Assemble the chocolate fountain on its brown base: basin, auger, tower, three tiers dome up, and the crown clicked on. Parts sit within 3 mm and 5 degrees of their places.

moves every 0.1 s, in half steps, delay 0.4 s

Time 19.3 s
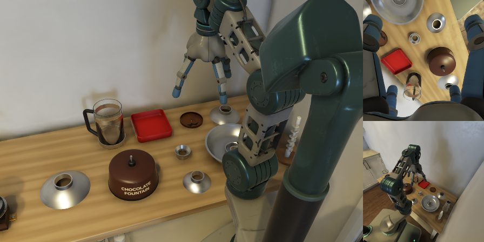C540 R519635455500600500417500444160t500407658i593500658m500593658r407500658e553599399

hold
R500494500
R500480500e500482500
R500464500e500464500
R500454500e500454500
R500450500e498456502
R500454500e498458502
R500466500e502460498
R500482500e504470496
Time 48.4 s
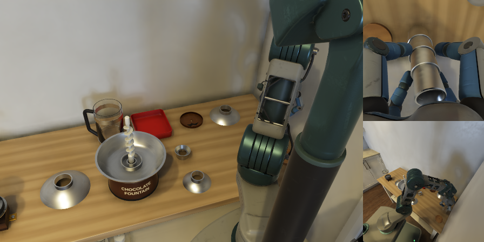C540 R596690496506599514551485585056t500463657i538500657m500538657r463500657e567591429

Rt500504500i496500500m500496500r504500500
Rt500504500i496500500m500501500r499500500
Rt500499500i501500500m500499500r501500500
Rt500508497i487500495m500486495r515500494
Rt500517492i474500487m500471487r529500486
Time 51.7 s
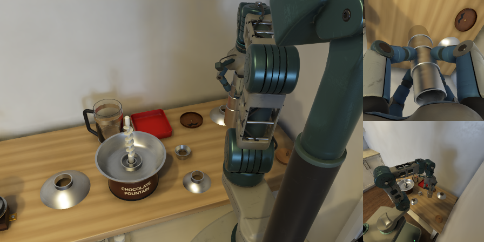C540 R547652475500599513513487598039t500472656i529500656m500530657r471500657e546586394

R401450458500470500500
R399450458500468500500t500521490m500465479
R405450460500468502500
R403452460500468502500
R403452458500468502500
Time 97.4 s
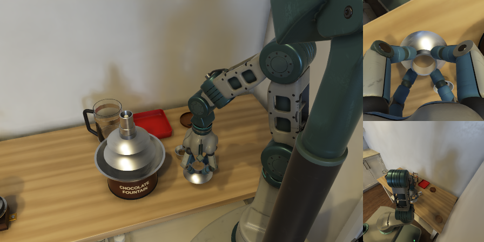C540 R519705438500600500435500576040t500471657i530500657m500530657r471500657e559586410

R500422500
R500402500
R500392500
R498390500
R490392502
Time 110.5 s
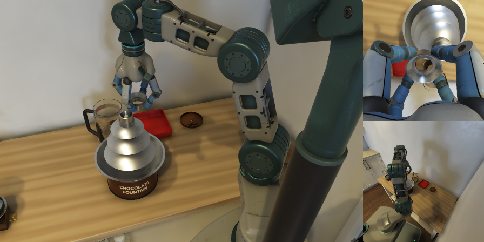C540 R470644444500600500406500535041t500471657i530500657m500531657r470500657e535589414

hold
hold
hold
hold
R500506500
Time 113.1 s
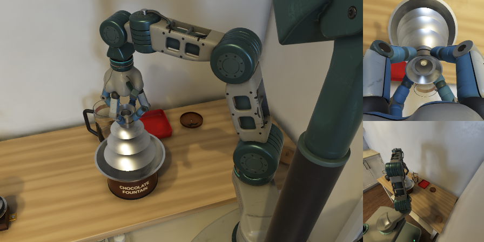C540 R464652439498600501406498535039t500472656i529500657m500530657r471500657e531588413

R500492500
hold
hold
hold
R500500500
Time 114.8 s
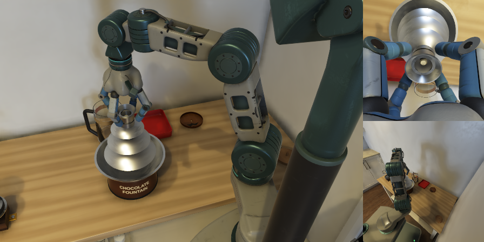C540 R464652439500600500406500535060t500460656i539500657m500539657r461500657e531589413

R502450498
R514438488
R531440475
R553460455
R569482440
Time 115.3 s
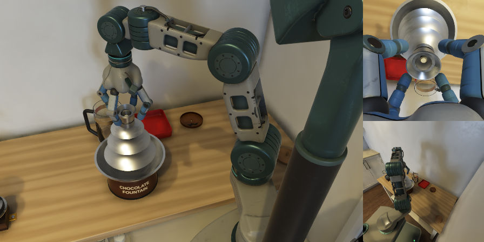C540 R464648439500600500406500534072t500454657i546500657m500545657r454500657e531588413

R580494434
R580496434
R578496434
R575496438
R561496449
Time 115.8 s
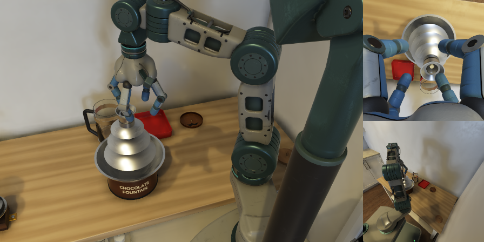C540 R474638431500600500406500535072t500454657i546500657m500545657r454500657e542585407

R543498465
R520500480
hold
hold
hold
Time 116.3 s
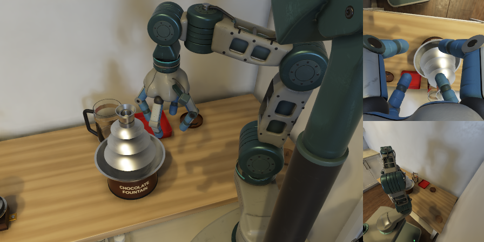C540 R495637414499600500406499534072t500454657i546500657m500545657r454500657e564585402

hold
hold
hold
hold
hold
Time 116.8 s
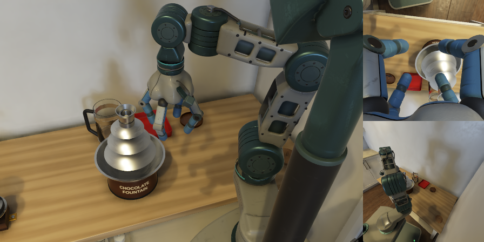C540 R496637412500600500406500535072t500454657i546500657m500545657r454500657e567586402

hold
hold
hold
hold
hold
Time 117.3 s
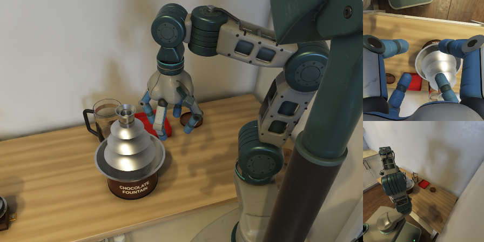C540 R496637412500600500406500535072t500454657i546500657m500545657r454500657e567586402

hold
hold
hold
hold
hold
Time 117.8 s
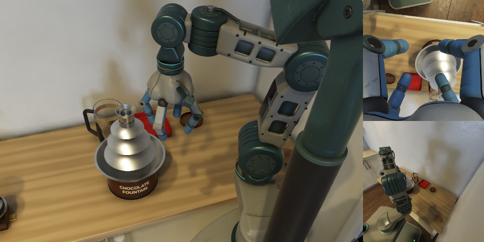C540 R496637412500600500406500535072t500454657i546500657m500545657r454500657e567586402

done
